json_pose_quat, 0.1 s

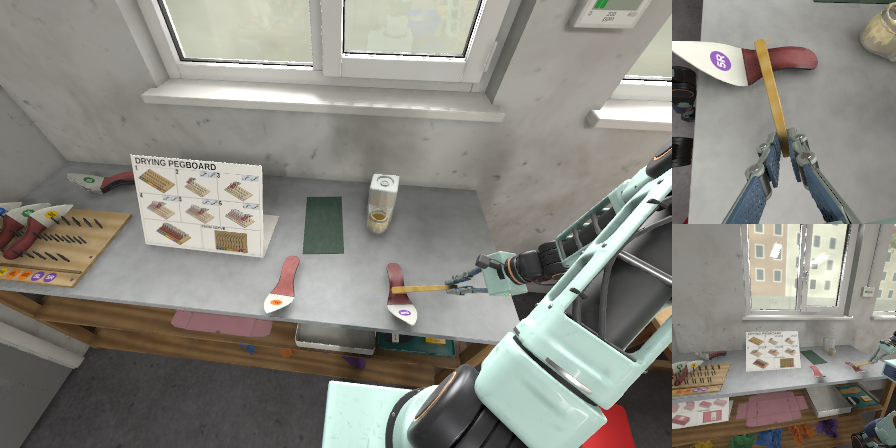R 413 -153 56, 21 44 -87, 95 13 30, 13. Base. Head 6 49. Camera -2 143 763, 66 7 -75, 10 -99 0
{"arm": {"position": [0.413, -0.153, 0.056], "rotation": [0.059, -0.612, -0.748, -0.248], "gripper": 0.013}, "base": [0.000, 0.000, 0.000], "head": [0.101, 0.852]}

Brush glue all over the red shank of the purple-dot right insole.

{"arm": {"position": [0.422, -0.153, 0.056], "rotation": [0.079, -0.617, -0.747, -0.235], "gripper": 0.009}, "head": [0.098, 0.850]}
